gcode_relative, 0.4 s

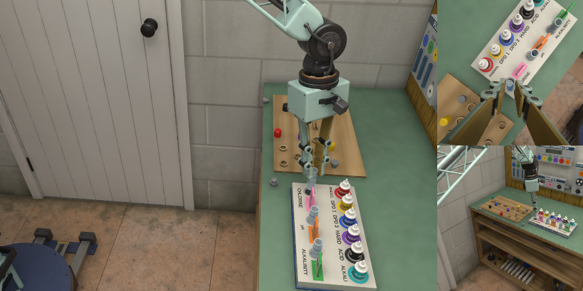R 1044 114 116, 9 -14 -99, -86 -51 0, 21. Camera 887 -667 821, -9 76 -64, 99 11 0

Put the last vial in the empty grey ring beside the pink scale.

G91 G1 X0.5 Y-2.1 Z-0.6 A0.0 B0.0 C0.0 S18.2
